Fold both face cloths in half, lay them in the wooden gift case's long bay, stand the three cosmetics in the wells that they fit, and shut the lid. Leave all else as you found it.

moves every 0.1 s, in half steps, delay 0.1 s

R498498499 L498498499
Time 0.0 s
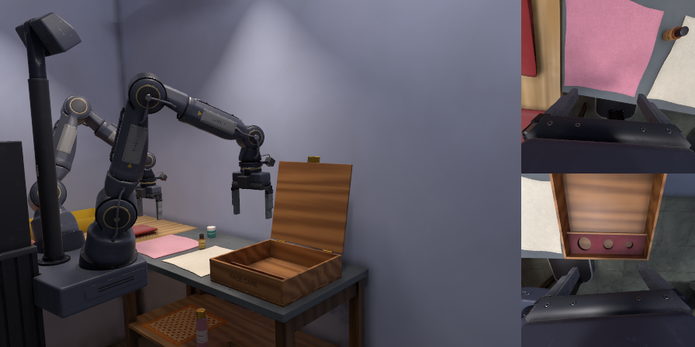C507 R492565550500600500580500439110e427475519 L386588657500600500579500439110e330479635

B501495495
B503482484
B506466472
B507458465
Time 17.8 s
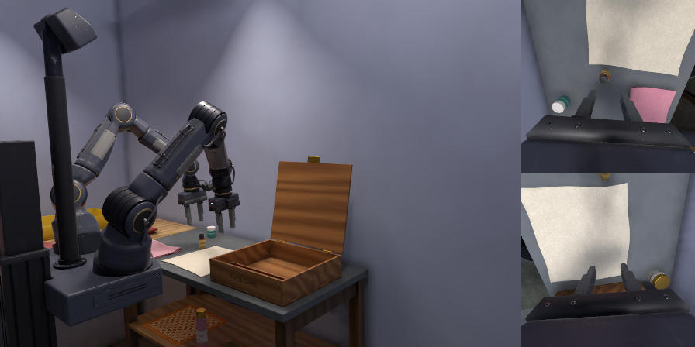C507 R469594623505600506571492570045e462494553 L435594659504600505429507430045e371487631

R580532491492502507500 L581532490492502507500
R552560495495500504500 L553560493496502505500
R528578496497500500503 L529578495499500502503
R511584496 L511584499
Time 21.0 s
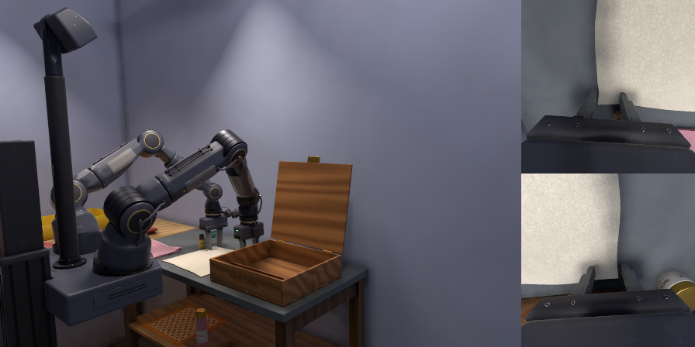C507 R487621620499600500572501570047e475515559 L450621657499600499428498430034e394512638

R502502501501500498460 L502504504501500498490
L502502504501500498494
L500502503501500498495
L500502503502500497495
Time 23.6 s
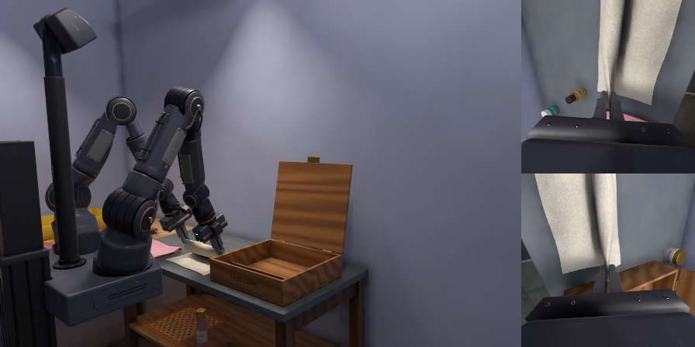C507 R462608596529592527565460564004e446482549 L426608634529592528434540436005e385483596

R481526482513500490500 L479526481510498490500
R483524487512500491500 L482526484509500492500
R486522492508500493500 L487522490508500493500
R491514495504500495500 L492516494
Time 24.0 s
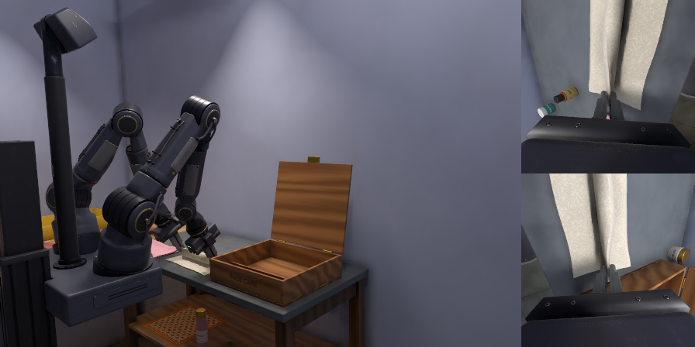C507 R458614592535587534562451561004e457490552 L422614630535587534437548439005e395492578

hold
hold
L497498500
hold
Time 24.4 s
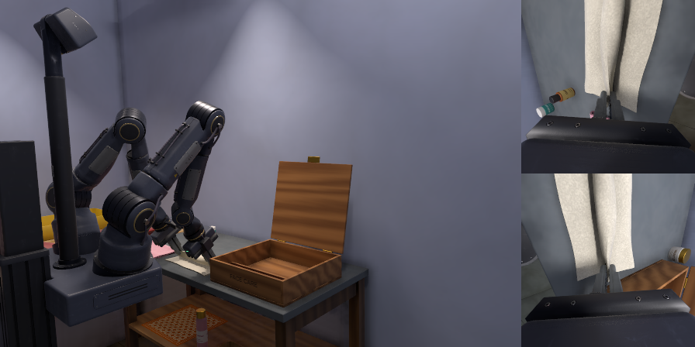C507 R457616592536586536561449560004e460493554 L421616629536586535438550440005e398495574

hold
hold
R490502490 L485500486
R480502480 L474502475
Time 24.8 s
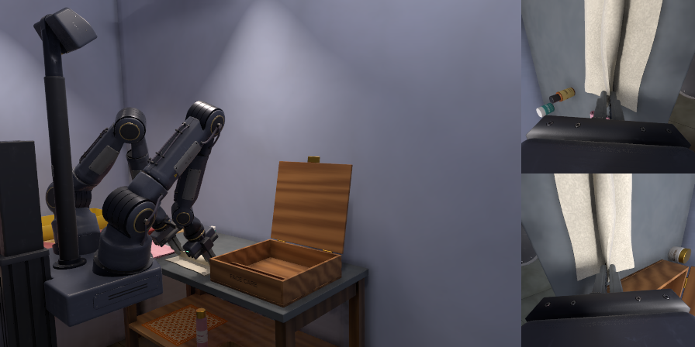C507 R457616592536586535561449560004e460493554 L421616629536586535438550440005e398495574

R479502481 L474504475
R486502489500500500520 L481502485500500500519
R492502494 L491502493
L495500496
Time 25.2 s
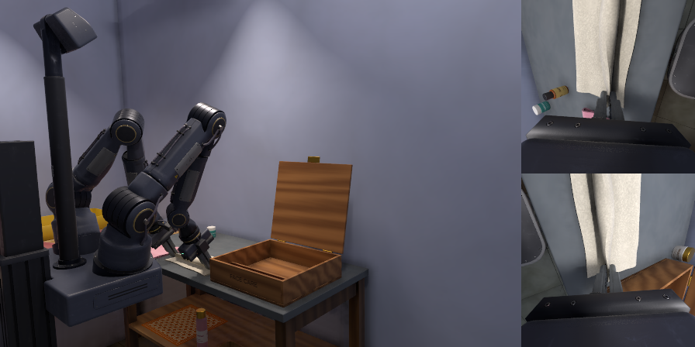C507 R454617588536586535562450561004e460494555 L416617625536586535438550440005e398496569

hold
hold
hold
hold
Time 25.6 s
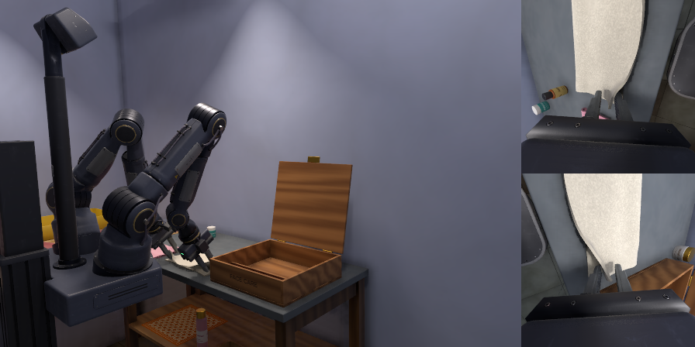C507 R454617588536586535562450561024e461494555 L416617625536586535438550440024e398496568

hold
R498496499 L497496500
R494488495 L495488496499500502500
R489476491498500503500 L489478491496500502503
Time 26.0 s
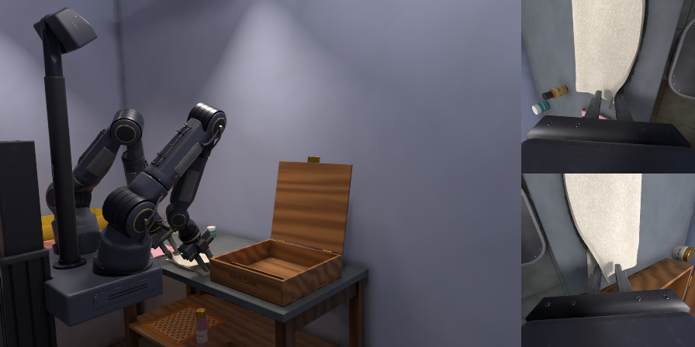C507 R454616588536586535562449561024e461494555 L416616625536586535438550440024e397496568

R487458487491500508500 L487460487492500507500
R488448486486502512508 L489448489487500513509
R495460496483502515500e427440456 L498458499483500515500
R509480512485500516500e444466484 L510480513485500513500
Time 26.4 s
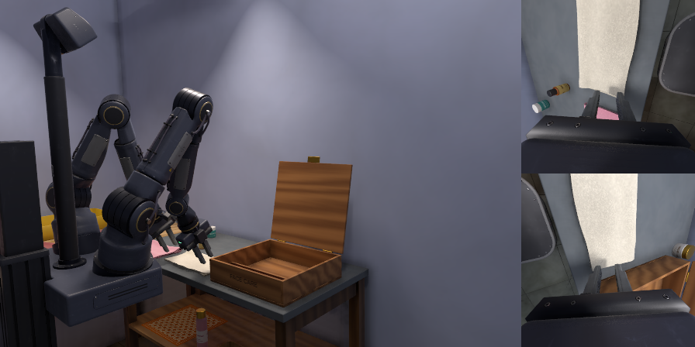C507 R452608585531591529565458563024e452484546 L414608622530591529435542437033e386484577

R518488522486500515500e470484497 L520490520486498515500
R520490523487500513515 L521492519486500515507
R520490523485500516500 L521490522485500516500
R522490524481498521507 L526490525482500519507
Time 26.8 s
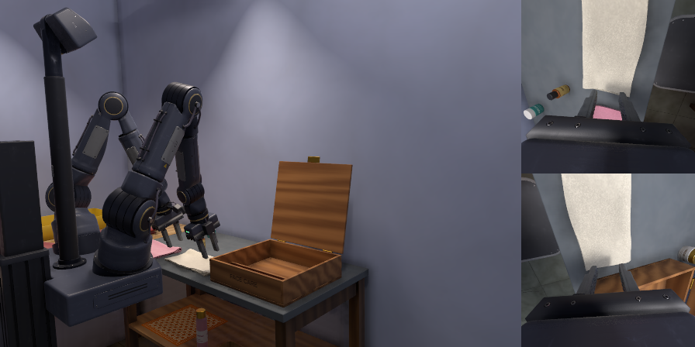C507 R456606590521596519569472567039e445479544 L418606626520596519431527433040e377478600

R526496528477498523500 L532494530478498521500
R533504536476498524500 L540500536474498523500
R535522540481498521500 L541520539480500520500
R533542536489500514500 L537542537489500511500
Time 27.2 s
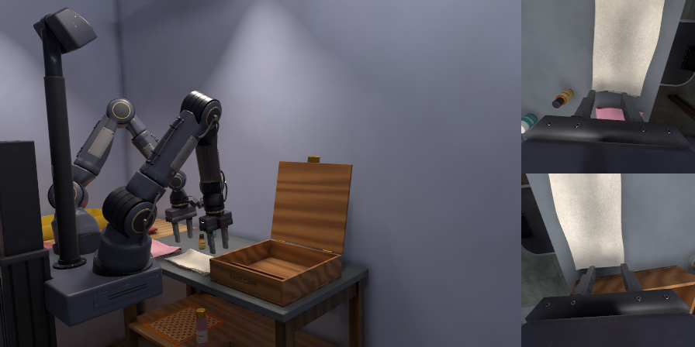C507 R463606597504600504571494570046e459487542 L426605634504600504429505429047e375484621

R526544525495500506500 L528546526494500505500
R516534515 L518534516
R507516508 L507518508
R502504501
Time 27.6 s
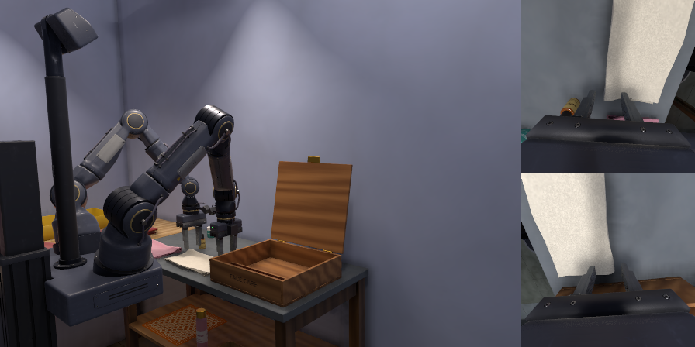C507 R468614602499600500571500570046e466496550 L432614639500600499429499429047e383493629

R500500500
hold
hold
hold
R498512496498496499500 L498512493501498498500
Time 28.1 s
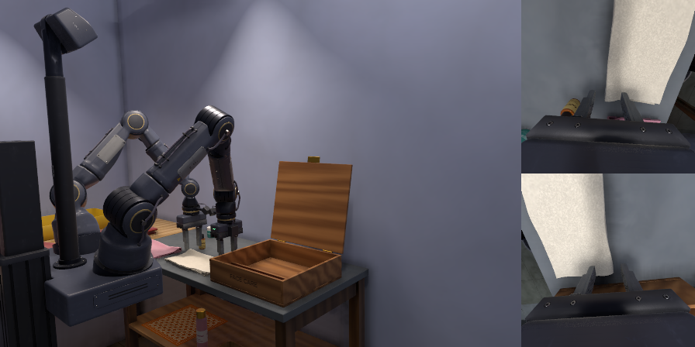C507 R468614603500600500571500570046e466497550 L432614639500600499429500429047e384494630

R498524496498494499500 L495526486503494500500
R498530496 L496532489
R500526497500498500460 L496528495500498500460
R492516494500500500460 L494516495498500499460
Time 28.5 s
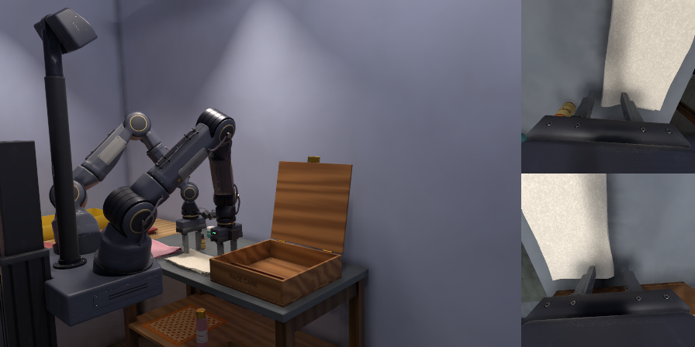C507 R468619602500600500569500572046e467499553 L431619637500600501431500428047e387496628

R489502491500500500460 L489504489500500500460
R485500486 L485500486
R487500485501500498460 L484502485
R490500487 L487502487500500500466
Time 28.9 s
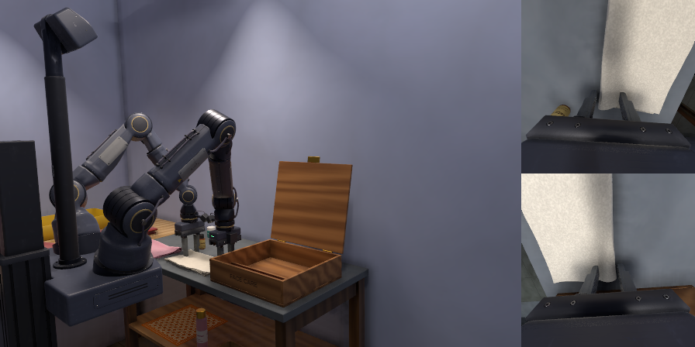C507 R466620600500600499569501573027e467499553 L430620636500600500431500427034e387496628

R489502489 L487502490
L487504490
hold
hold
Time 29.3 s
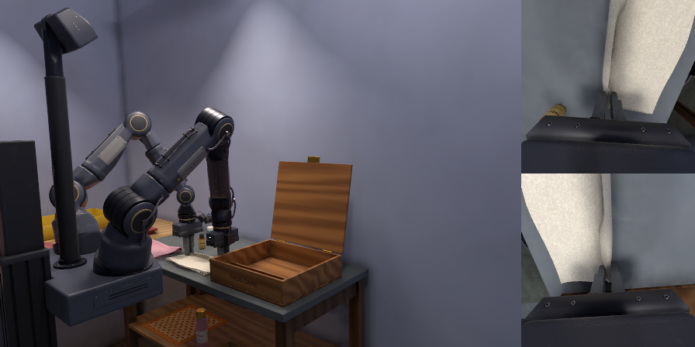C507 R465620599501600500569499572009e466498553 L428620634501600500431501427007e387495627

hold
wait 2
R493490492 L491492493e498494493
R490474490 L487476490
R488446486 L484448488
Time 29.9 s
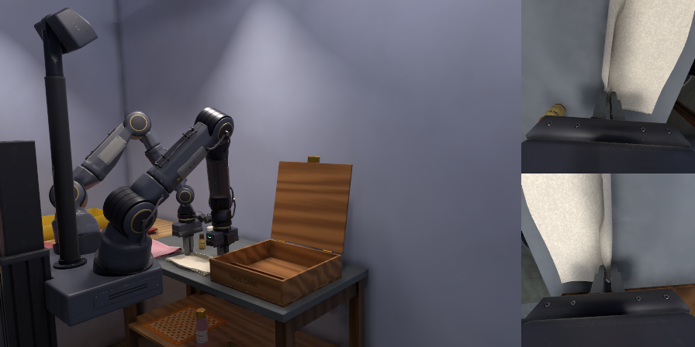C507 R464620598501600500569499572008e466497552 L428620634501600501431501427006e387494626

R487424485 L485422486
R486406482 L486404482
R489396481499500502500 L488398480
R499392482 L498392480
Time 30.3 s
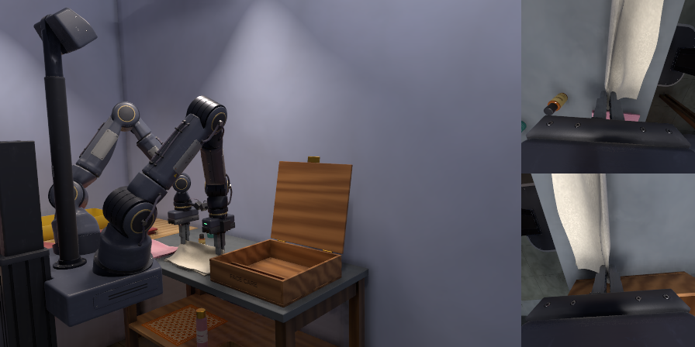C507 R462605595501600500569499572005e461489542 L425605631500600500431500427005e376485623

R512392481 L509392482
R524396476 L523396477499500502500
R536404470 L535406469
R553426458499500502500 L553428455
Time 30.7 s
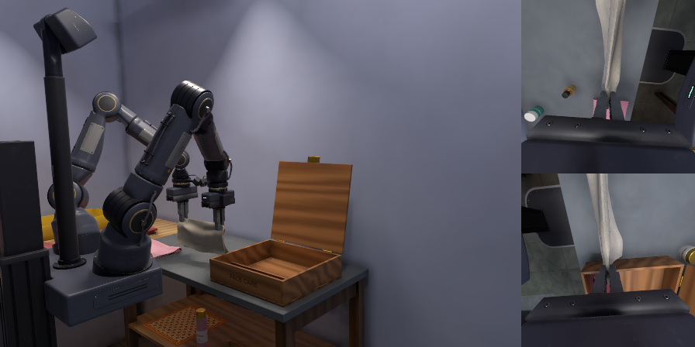C507 R464583591500600500569500572005e454480527 L427583626500600500431500427005e364478618

R570450446 L570450443
R582476437 L579476437
R587490433 L587492433e574522466
R587498433 L587500433
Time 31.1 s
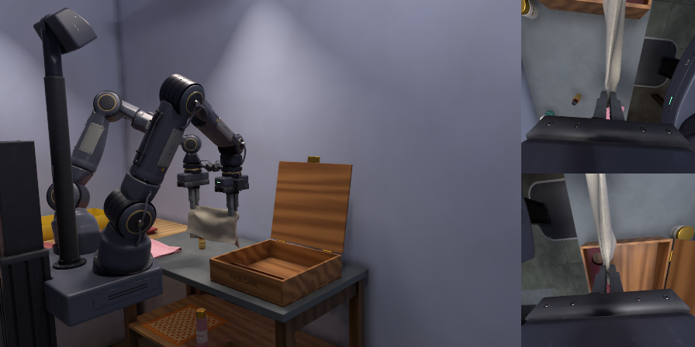C507 R478571581499600500569501572005e450478516 L441571615499600500431499427005e371478613

R587500433 L586500435
R587498433 L587500433
R586498432 L586500435
R586498432 L584500434
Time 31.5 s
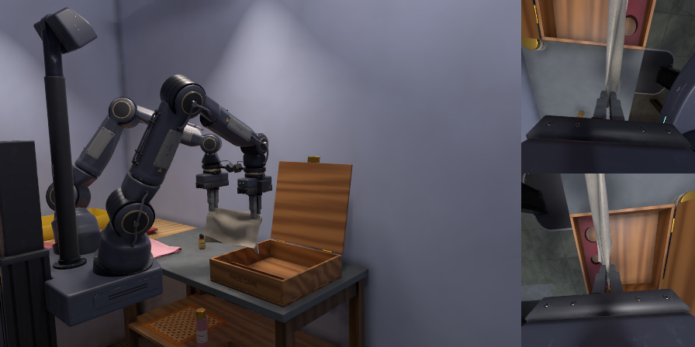C507 R497571567499600500569501572005e452479512 L460571602499600500431499427005e386485605

R587500433 L586502432
R582510437 L583510438
R577524440500500497500 L578524442
R553554460501500496500 L553556460502500497500
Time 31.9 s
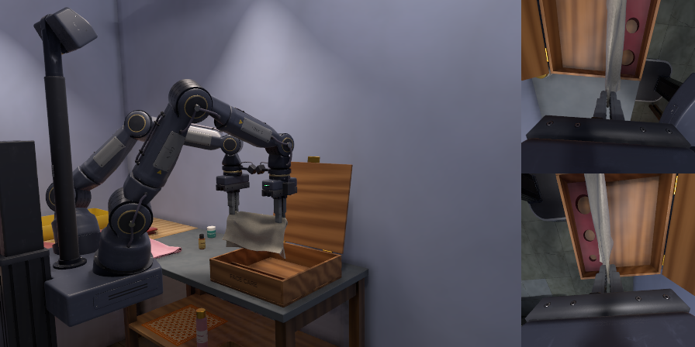C507 R515572552499600500569501572005e457482511 L478572587499600500431499427005e402498596

R530584478502500494500 L529586479504500495500
R514600495505500494500 L514602498505500494500
R509598507507500491500 L508600509507500491500
R515586519511500489500 L513592523511500489500
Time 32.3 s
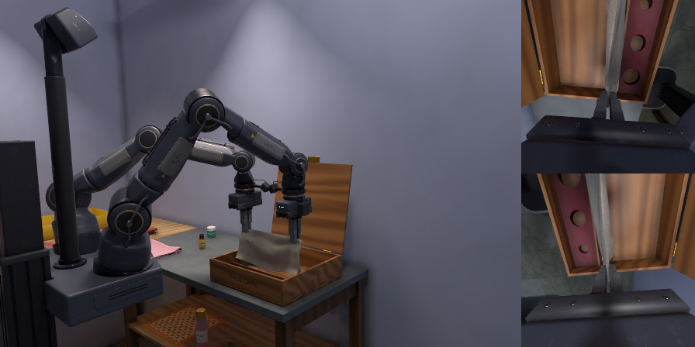C507 R524588547502600502569498573005e465488512 L487588581501600502431502428005e411509591

R525574530514500485500 L524578534514500485500
R534566541515500484500 L535568543514500485500
R542556547515500484500 L542556550517500485500
R545544550514500485500 L544546552517500485500
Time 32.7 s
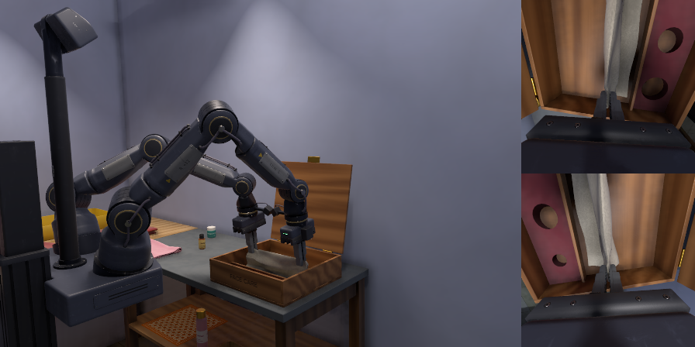C507 R529606553511599510568485572005e473496514 L492606587510599511432514428005e415516590

R543536549514500485500 L544538552514500485500
R533524539511500489500 L534526541511500489500
R522514524509500492500 L522514527509500492500
R510504513 L509506512
